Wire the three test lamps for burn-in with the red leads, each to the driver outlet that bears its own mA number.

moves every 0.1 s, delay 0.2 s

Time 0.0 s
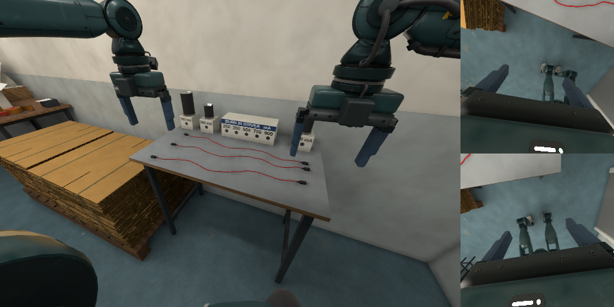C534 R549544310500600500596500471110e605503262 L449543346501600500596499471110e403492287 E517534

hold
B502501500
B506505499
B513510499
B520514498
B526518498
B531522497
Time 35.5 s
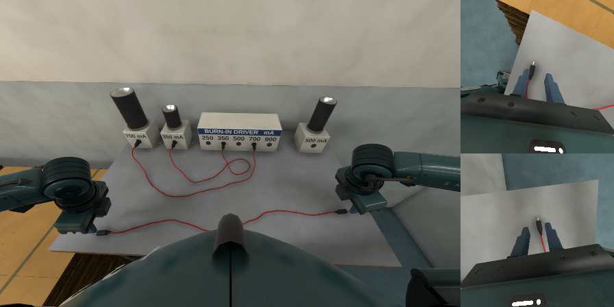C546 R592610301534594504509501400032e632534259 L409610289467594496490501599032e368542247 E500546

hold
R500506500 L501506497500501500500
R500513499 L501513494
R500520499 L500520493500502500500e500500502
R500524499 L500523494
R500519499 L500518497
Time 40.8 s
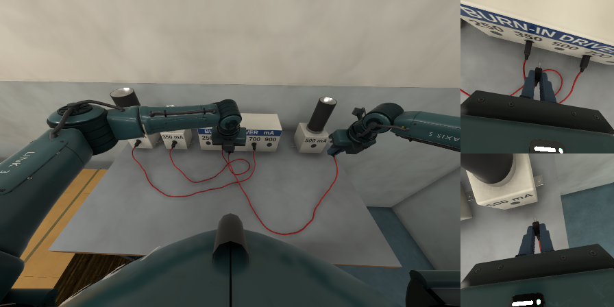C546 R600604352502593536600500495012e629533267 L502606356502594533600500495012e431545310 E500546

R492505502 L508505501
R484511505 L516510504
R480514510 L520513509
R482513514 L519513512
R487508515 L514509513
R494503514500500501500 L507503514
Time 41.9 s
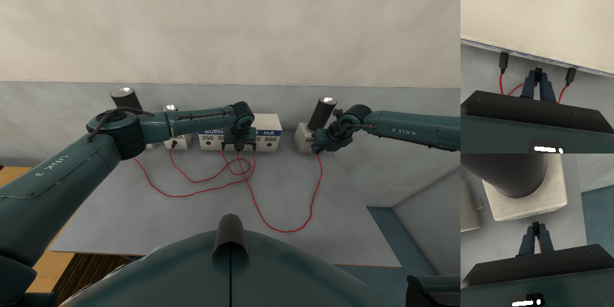C546 R591611363501594534600501495012e621535280 L512612365502594533600500495012e446550311 E500546

R501500513 L500500513502500499500
L500501513
hold
hold
R500500502 L500500503502500500500
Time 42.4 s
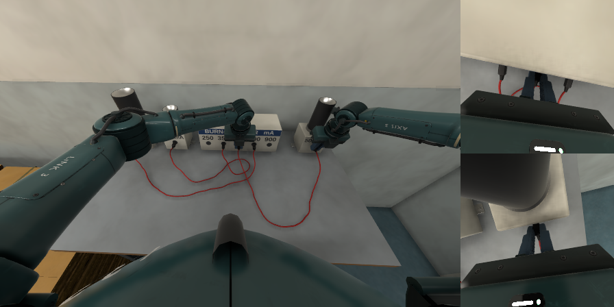C545 R591611366501594534600501495012e620536283 L512612368502595532600500495012e448550311 E500546

R500499498 L499500498
R500499497 L499500497
hold
hold
R500499498499500500520 L499500498499500500520
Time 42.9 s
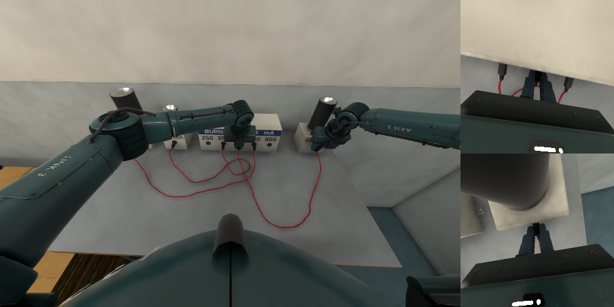C546 R591611364501594535600501495012e620535280 L512612366502594534600499495012e446550310 E500546

hold
hold
hold
hold
hold
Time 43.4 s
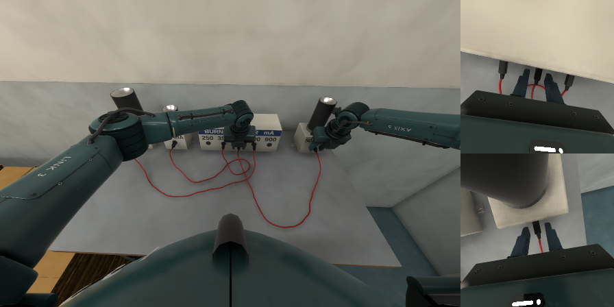C546 R591611364501594535600501495032e620535280 L512612366503594533600499494032e446550311 E500546

R500497499 L500494499e499493501
R500493498 L500487496500500500540
R500485495 L498478492500500500540
R500479493500500500540 L495470487500500500540
R500474489500500499540 L487467481500500500540
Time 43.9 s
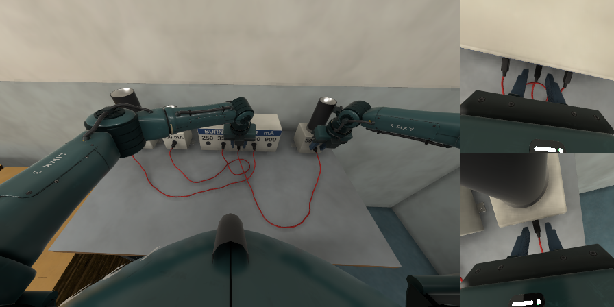C546 R591607363501594535600501495032e621534279 L512607364503594533600499495044e444547311 E500546

R499472484500500500540 L480468477500500500540
R499471479500500500540 L472474474500500500540e464485496
R499473475500500500540 L467479472500500500539e460486493
R499478471500500500540 L463484471e458490490
R499482467500500500537 L462488471e458494487
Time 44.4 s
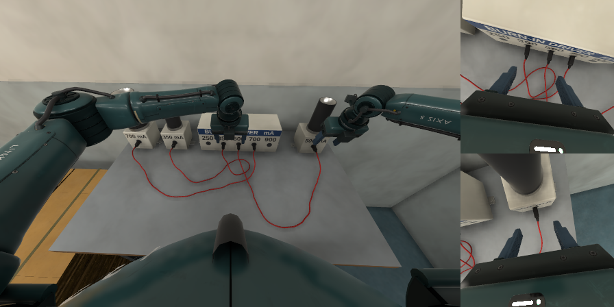C546 R591593353501594535600500495073e627530270 L499591352503594534600499494089e426538309 E500546

R498485466 L461490472
R498488465 L460493473
R499491465 L459495473
R499493468 L461496474
R499496476 L470497480
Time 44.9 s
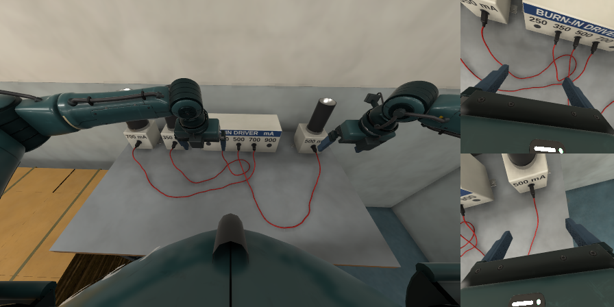C546 R590585332501593536600500495110e633532254 L476586335503594534600499494110e403537300 E500546

R499498485 L480499487
R500499493 L490500494
hold
hold
hold
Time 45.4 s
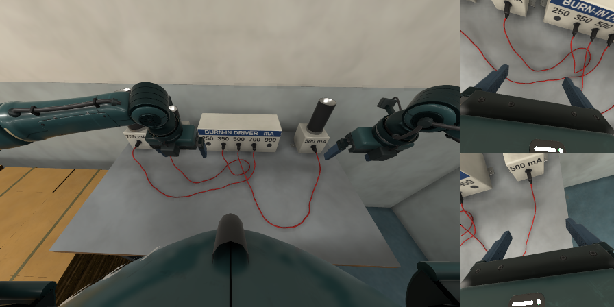C546 R590584327501594535600500495110e635533248 L468586331503594534600499494110e394537293 E500546

hold
hold
hold
hold
hold
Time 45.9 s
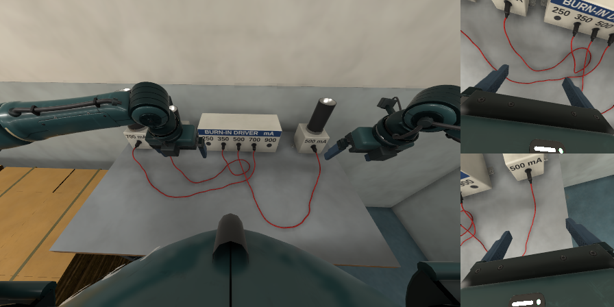C546 R590584327501594535600500495110e635533248 L468586331503594534600499494110e394537293 E500546

hold
hold
hold
hold
hold
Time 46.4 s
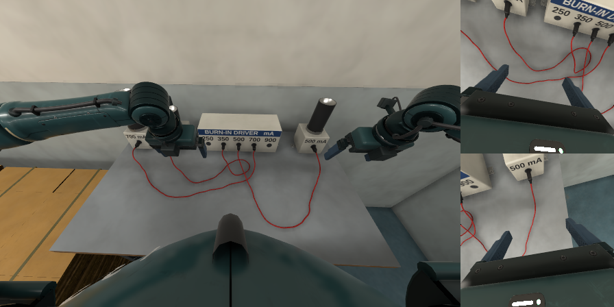C546 R590584327501594535600500495110e635533248 L468586331503594534600499494110e394537293 E500546

done
